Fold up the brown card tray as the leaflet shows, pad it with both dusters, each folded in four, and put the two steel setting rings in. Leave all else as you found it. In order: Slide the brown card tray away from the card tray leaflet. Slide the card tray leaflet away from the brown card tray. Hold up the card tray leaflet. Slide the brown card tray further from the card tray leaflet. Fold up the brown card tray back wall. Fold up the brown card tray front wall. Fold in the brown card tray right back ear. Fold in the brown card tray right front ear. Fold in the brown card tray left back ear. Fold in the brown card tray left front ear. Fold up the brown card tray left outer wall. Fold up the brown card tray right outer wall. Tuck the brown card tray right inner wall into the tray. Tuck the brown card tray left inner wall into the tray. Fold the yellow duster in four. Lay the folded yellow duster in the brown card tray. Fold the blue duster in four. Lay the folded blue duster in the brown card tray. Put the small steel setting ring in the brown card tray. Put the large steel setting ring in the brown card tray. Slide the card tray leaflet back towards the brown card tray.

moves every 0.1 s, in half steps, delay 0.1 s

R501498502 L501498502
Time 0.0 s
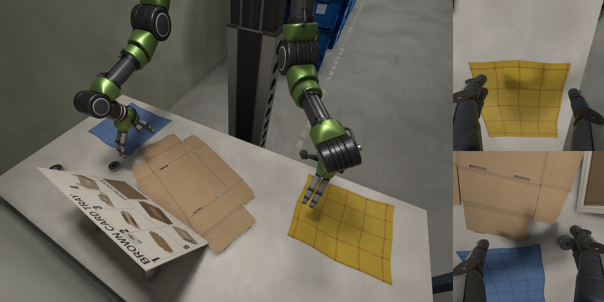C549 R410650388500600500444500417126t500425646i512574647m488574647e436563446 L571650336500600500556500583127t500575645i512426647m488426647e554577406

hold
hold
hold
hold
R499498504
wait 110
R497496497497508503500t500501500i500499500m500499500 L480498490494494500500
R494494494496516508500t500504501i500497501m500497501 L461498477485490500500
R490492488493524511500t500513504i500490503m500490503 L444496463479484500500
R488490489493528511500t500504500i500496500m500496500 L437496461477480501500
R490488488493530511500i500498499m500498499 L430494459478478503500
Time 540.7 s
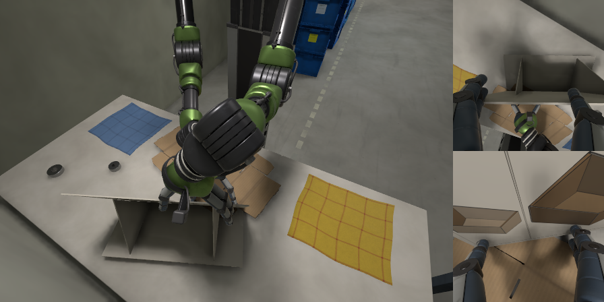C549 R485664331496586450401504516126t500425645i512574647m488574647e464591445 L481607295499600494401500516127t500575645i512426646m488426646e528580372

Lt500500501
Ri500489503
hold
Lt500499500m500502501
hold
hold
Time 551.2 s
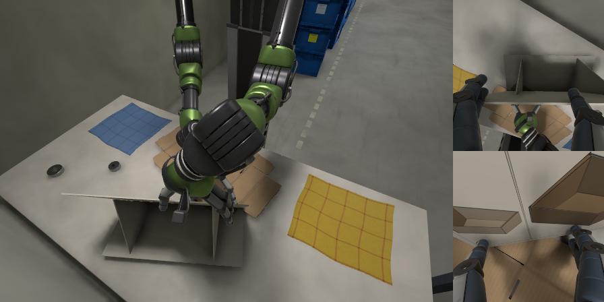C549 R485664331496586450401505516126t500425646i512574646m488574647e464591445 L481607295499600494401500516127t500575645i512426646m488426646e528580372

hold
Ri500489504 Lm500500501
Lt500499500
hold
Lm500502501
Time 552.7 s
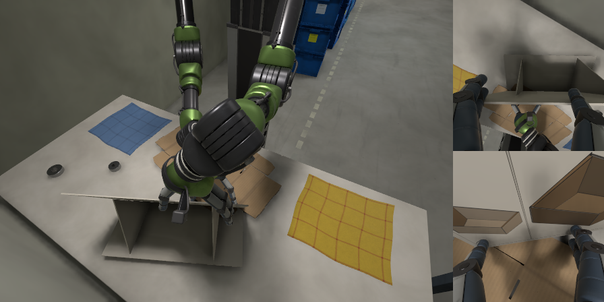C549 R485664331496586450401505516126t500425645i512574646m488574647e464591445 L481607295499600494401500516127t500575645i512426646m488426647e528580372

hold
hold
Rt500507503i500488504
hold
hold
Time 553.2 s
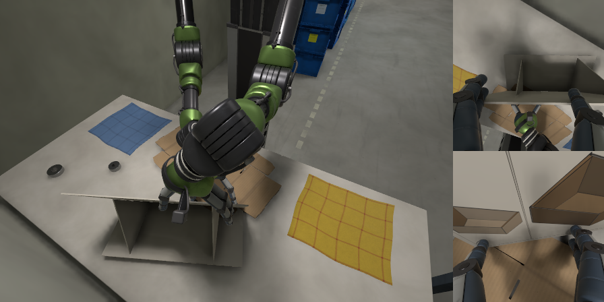C549 R485664331496586450401505516126t500425645i512574646m488574647e464591445 L481607295499600494401500516127t500575645i512426646m488426647e528580372

Lm500502500
Lt500499501m500501500
hold
hold
hold
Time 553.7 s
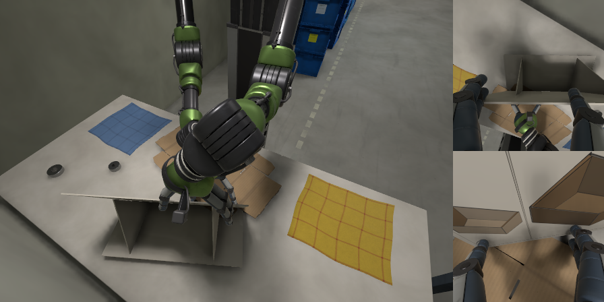C549 R485664331496586450401505516126t500425646i512574646m488574647e464591445 L481607295499600494401500516127t500575646i512426646m488427646e528580372

hold
Rt500507503i500489504
hold
Lt500499500
hold
Lm500500501
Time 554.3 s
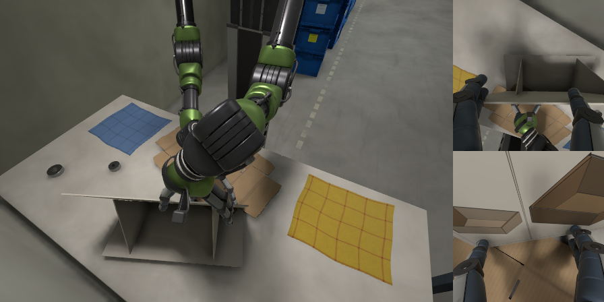C549 R485664331496586450401505516126t500425646i512573647m488574647e464591445 L481607295499600494401500516127t500575646i512426646m488426646e528580372

hold
Ri500489504
Lm500502501
hold
Lm500503501
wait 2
Ri500490503 Lt500500501
Lt500500501
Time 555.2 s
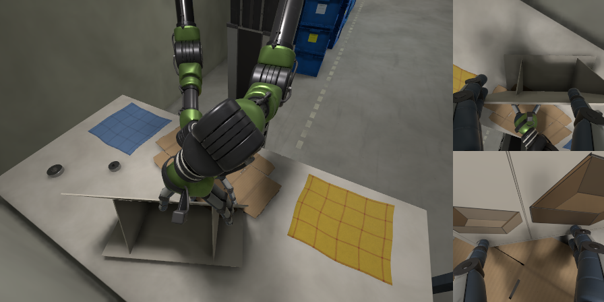C549 R485664331496586450401505516126t500425646i512574647m488574647e464591445 L481607295499600494401500516127t500575646i512426646m488426647e528580372

Rt500506502
Lt500499500m500503500
hold
Lt500498500
Ri500489504 Lm500501501
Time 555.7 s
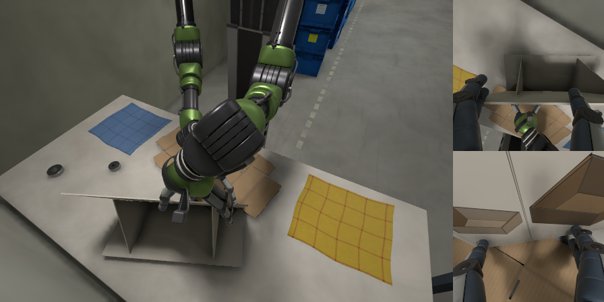C549 R485664331496586450401505516126t500425645i512574646m488574647e464591445 L481607295499600494401500516127t500575645i512426646m488427646e528580372

hold
Lt500499500m500501501
Ri500488504
hold
Rt500507503
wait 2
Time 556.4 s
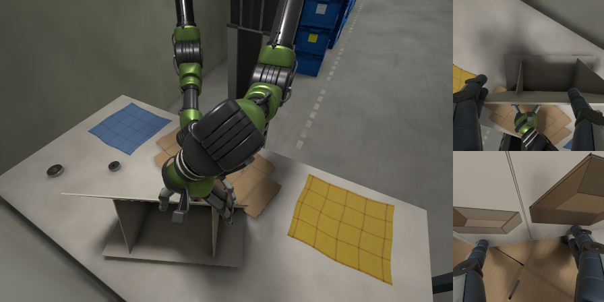C549 R485664331496586450401505516126t500425645i512574647m488574647e464591445 L481607295499600494401500516127t500575645i512426646m488426647e528580372

hold
Rt500508503
Lt500500501
hold
hold
hold
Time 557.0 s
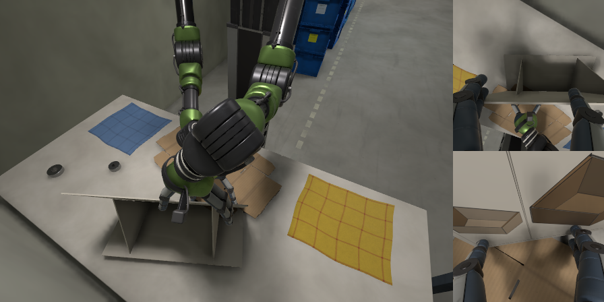C549 R485664331496586450401505516126t500425646i512574647m488574647e464591445 L481607295499600494401500516127t500576646i512426646m488426647e528580372

Lm500501500
Lt500499500
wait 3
Lm500500501
hold
hold
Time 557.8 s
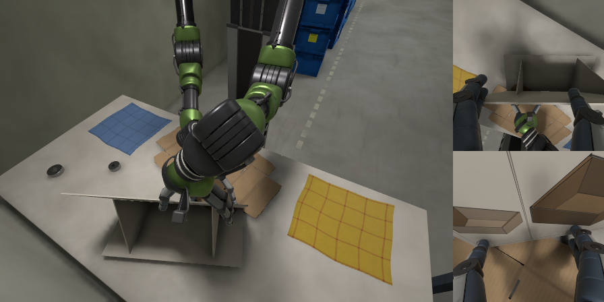C549 R485664331496586450401505516126t500425646i512573647m488574647e464591445 L481607295499600494401500516127t500575645i512426646m488425646e528580372

Lm500502501
hold
Lm500503501
Rt500507502
Lm500503501
Ri500489504
hold
Rt500506503
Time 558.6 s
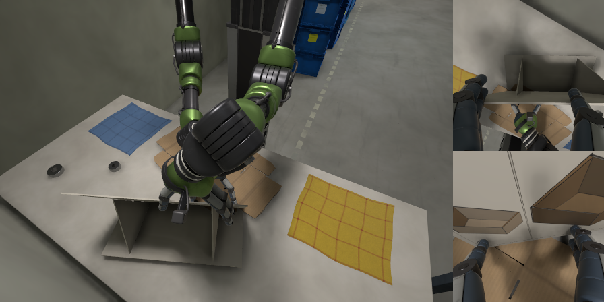C549 R485664331496586450401505516126t500426645i512574647m488574647e464591445 L481607295499600494401500516127t500575645i512426646m488426647e528580372

hold
Ri500489503
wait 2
Lm500503500
Rt500507503
hold
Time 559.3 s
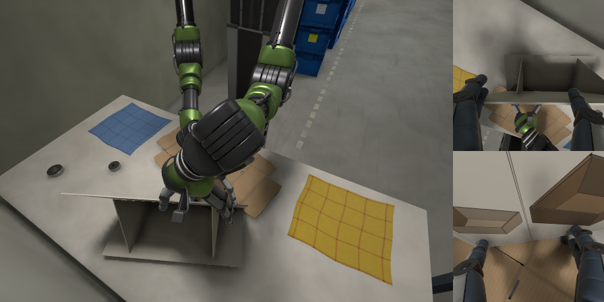C549 R485664331496586450401505516126t500425645i512574646m488574647e464591445 L481607295499600494401500516127t500575645i512426646m488427646e528580372

hold
Ri500489504 Lm500501501
Lm500500501
hold
Rt500508503 Lt500499500
R493506490498502501500i500489504
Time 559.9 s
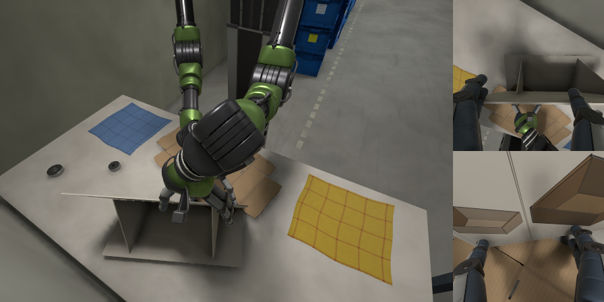C549 R485664331496586450401505516126t500425646i512574646m488574647e464591445 L481607295499600494401500516127t500575645i512426646m488426646e528580372

R492506488499502503500
R494508487499500503500
R494510487501500504500
R494512489501500504500 Lt500500501
R493514490502500506500
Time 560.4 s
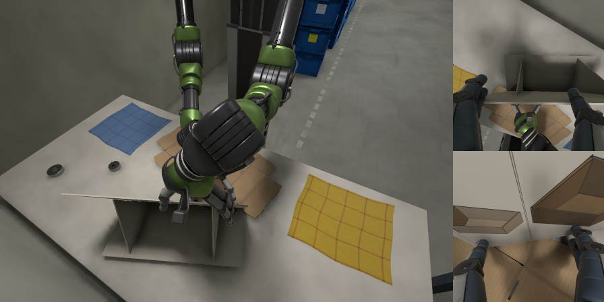C549 R485665331495586450401503515126t500424645i512574647m488574647e464591444 L481607295499600494401500516127t500575646i512426646m488426646e528580372

R493514492500500506500t500509503
R493516490501498508500 Lm500502501
R493516490501498508500t500510503
R493516490501498508500i500488505 Lt500499500
R493518490501498508500t500511504
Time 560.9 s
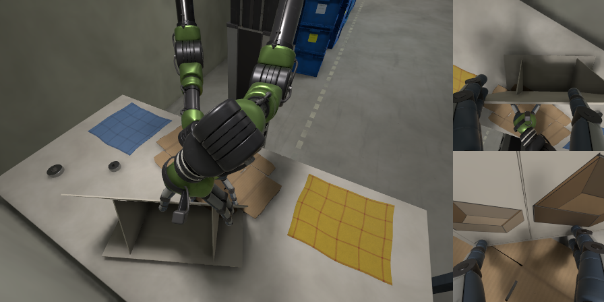C549 R486665331493586450401499513126t500423644i512575646m488574647e465591444 L481607295499600494401500516127t500575646i512426646m488426647e528580372

R493518490502498508500
R493518490502500508500t500512505i500486505
R493518490502500508500
R493520490501500510500i500485505
R492520488501500510500t500513505i500484505
